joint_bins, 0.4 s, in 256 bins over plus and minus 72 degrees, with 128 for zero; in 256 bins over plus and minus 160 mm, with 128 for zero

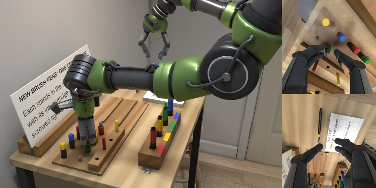R joints 19 2 99 23 -68 144, 525 -332 139, 0 0 -100, -97 -25 0, 30, tips 0 -24 145, 12 23 147, -12 23 146. L joints -6 15 67 33 -59 120, 581 120 40, -2 3 -100, 58 -82 -3, 24, tips 0 21 146, 12 -20 146, -12 -20 146. Torso joints 822. Base. Camera 193 777 585, 29 -83 -47, -94 -33 1

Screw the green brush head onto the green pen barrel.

128 128 128 128 128 128 61 128 128 128 128 128 128 128 128 128 128 129 124 129 130 126 48 128 128 128 128 128 128 128 128 128 128 128 128 128
